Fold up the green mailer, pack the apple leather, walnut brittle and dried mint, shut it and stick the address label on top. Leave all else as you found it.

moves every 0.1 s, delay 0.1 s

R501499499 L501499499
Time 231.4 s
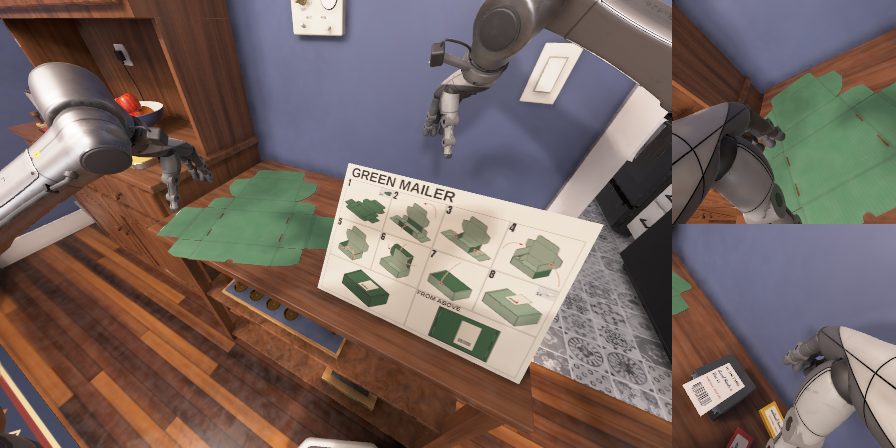C541 R552546376500600500507500600104t509490633i525612635m507613635r489613631e618523302 L417570363500600500493500400104t509510633i525388635m506387635r489387631e356565287

R501496499 L501496499
R500490499e499492501 L500490499e501492502
R500481498e499484501 L500481498e501483502
R501474498e498478501 L500474498e501478503
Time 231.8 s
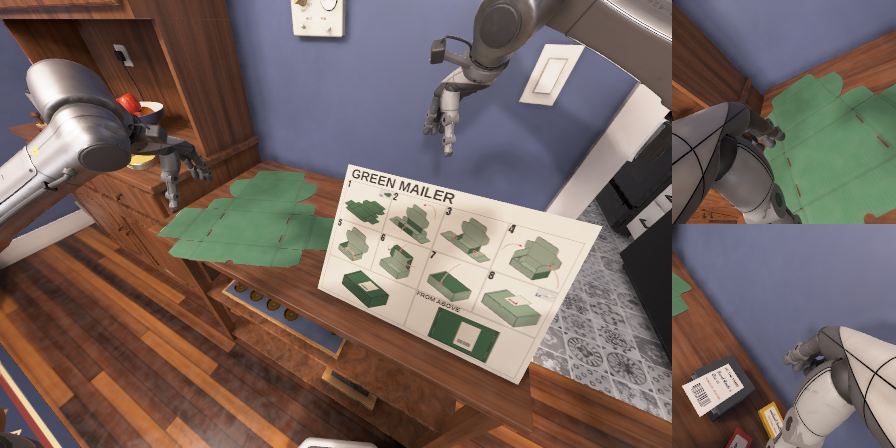C541 R552546376500600500507500600104t509490633i525612635m507613635r489613631e618523302 L417569363500600500493500400104t509510633i525388635m506387635r489387631e357565287

R501476498e498481502 L501476498e502480503
R501478499e499481502 L501477499e502480503
R501479499e499480502 L501477500e501479502
R501478499e499479501 L501478499e501479501
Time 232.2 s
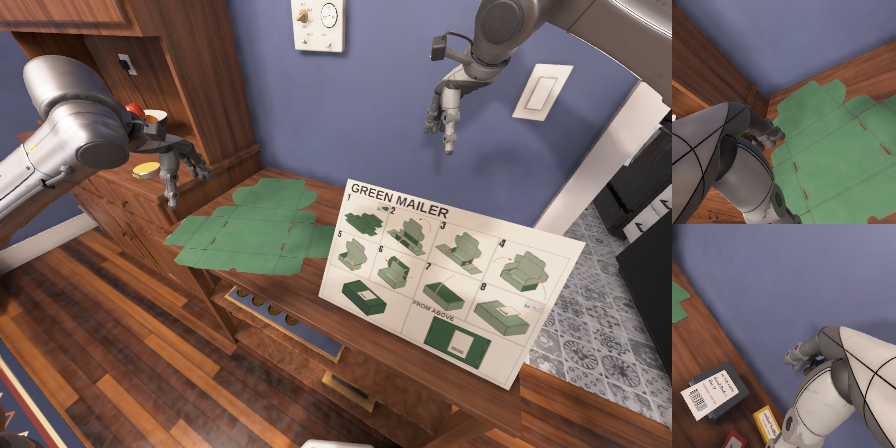C541 R552545376500600500507500600104t509490633i525612635m507613635r489613631e617523302 L417568363500600500493500400104t509510633i525388635m506387635r489387631e357565288

R500483499e500482501 L500483498e501483500
R500491499e500490501 L500491498e501491499
hold
hold
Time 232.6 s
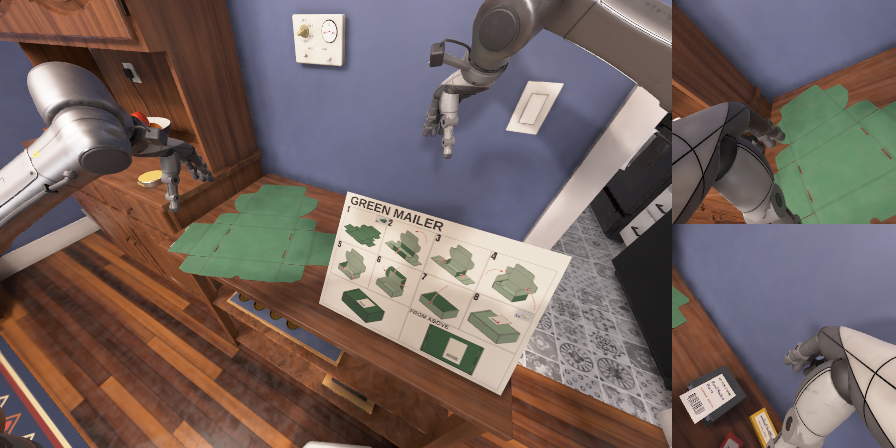C541 R552547376500600500507500600104t509490633i525612635m507613635r489613631e618523302 L417570363500600500493500400104t509510633i525388635m506387635r489387631e356565287

hold
hold
hold
B499504499
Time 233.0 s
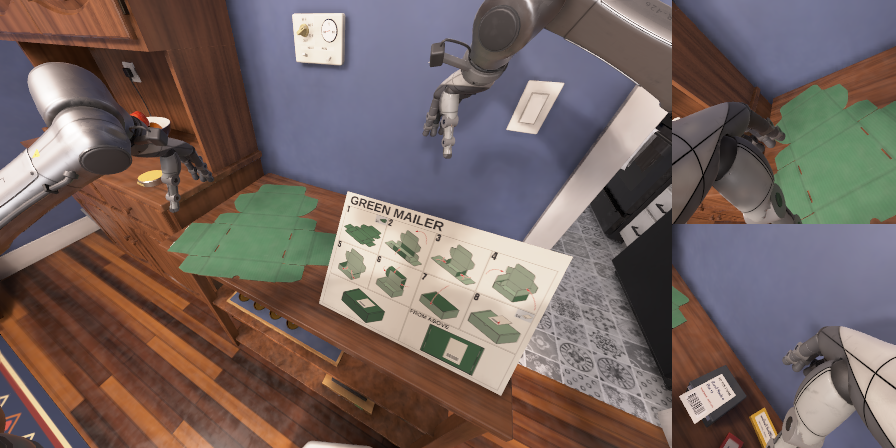C541 R552546376500600500507500600104t509490633i525612635m507613635r489613631e618523302 L417570363500600500493500400104t509510633i525388635m506387635r489387631e356565287

B498510496
B497517492
B495525490
L497500498 B493533487
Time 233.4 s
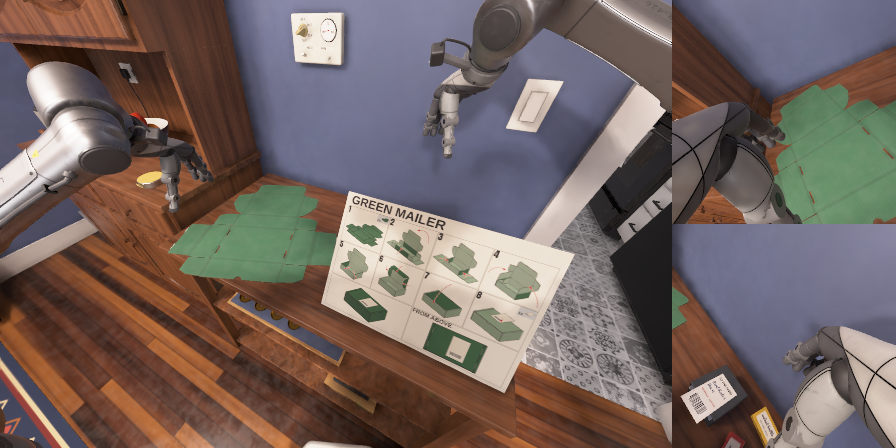C541 R552547376500600500507500600104t509490633i525612635m507613635r489613631e617523302 L416569362500600500493500400104t509510633i525388635m506387635r489387631e356565286

B491540485
B490545483
B489551480
B490557476
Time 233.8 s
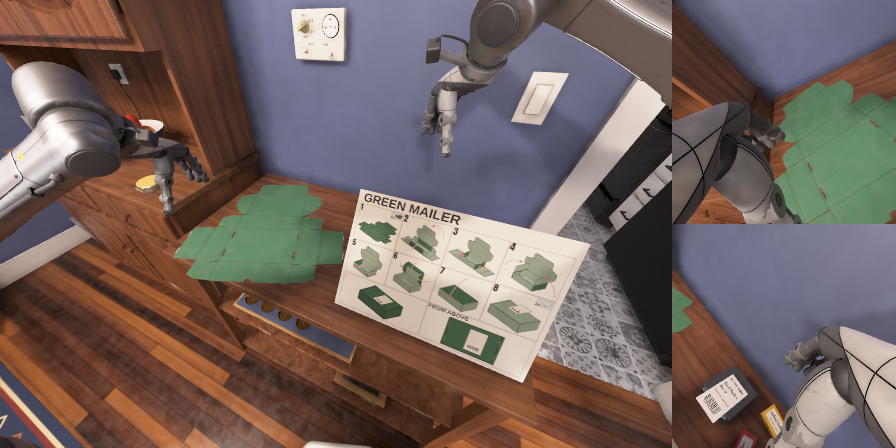C542 R549547374499600500507500600104t509490633i525612635m507613635r489613631e613521298 L414569360499600499493499400104t509510633i525388635m506387635r489387631e350564280

B490561474
B490565473
B490568472
B489571470
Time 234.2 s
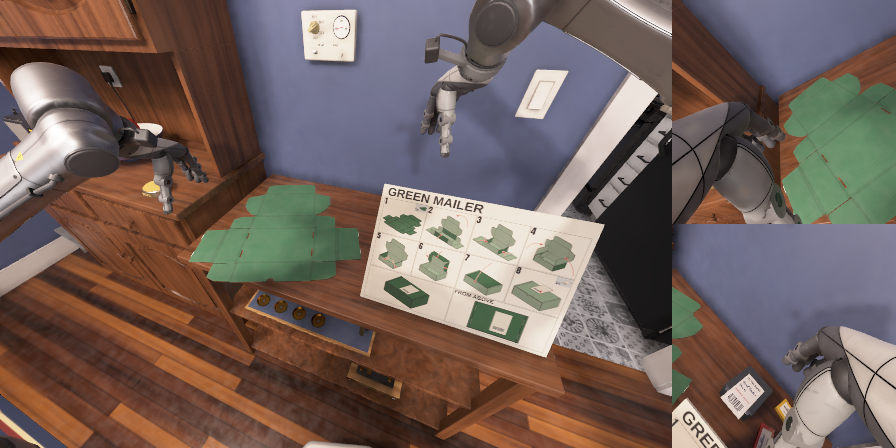C541 R549546374500600500507500600104t509490633i525612635m507613635r489613631e616521301 L414569360500600500493500400104t509510633i525388635m506387635r489387631e354564280

B488574469
B486576468
B486575469
B486573470
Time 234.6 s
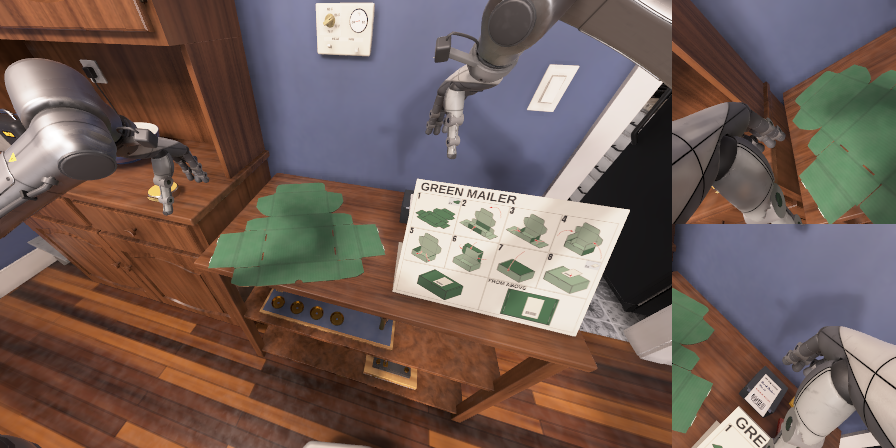C542 R552546370501600500507500600104t509490633i525612635m507613635r489613631e623521295 L417570356500600500493500400104t509510633i525388635m506387635r489387631e358563276

B487573471
B488571472
B489569472
B489565473
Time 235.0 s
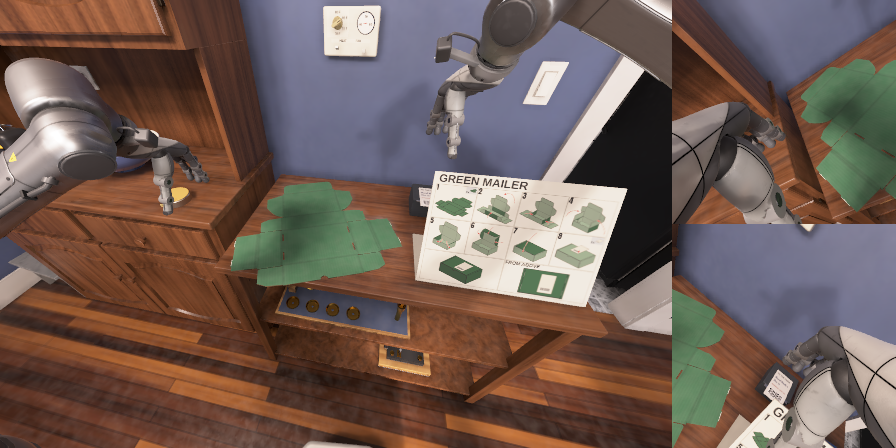C542 R552546370500600500507500600104t509490633i525612635m507613635r489613631e622521295 L417570357500600500493500400104t509510633i525388635m506387635r489387631e357563277

B489561475
B490556477
B491551479
B492545482
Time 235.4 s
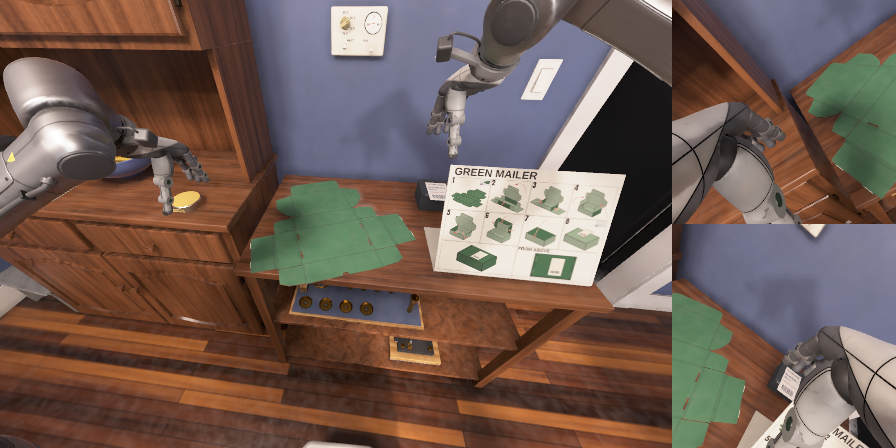C542 R552546370500600500507500600104t509490633i525612635m507613635r489613631e620521294 L417569357500600500493500400104t509510633i525388635m506387635r489387631e354563278

B493539485
B494532487
B495524490
B496517493
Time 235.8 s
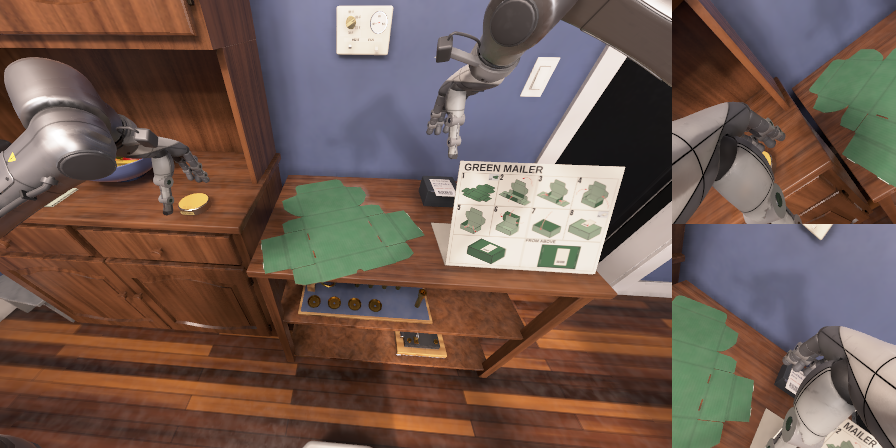C542 R552546370500600500507500600104t509490633i525612635m507613635r489613631e621521294 L417570357500600500493500400104t509510633i525388635m506387635r489387631e356563277

B498510496
hold
hold
R501500498
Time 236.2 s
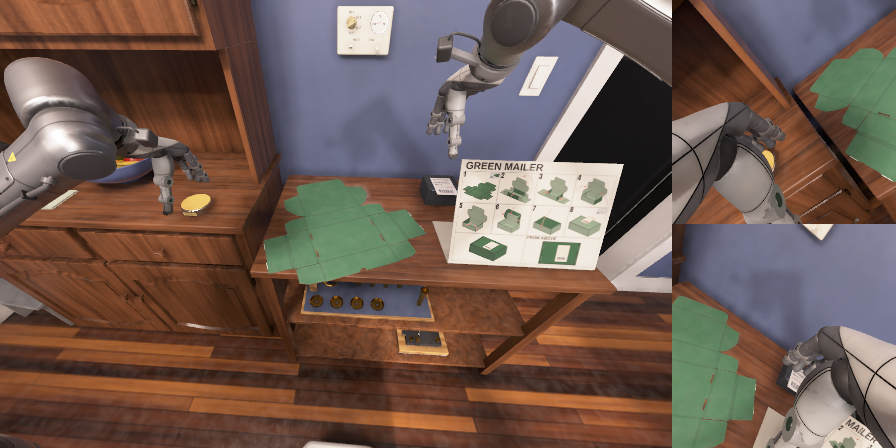C542 R552546370500600500507500600104t509490633i525612635m507613635r489613631e620521293 L417570357500600500493500400104t509510633i525388635m506387635r489387631e355563278

hold
hold
hold
hold
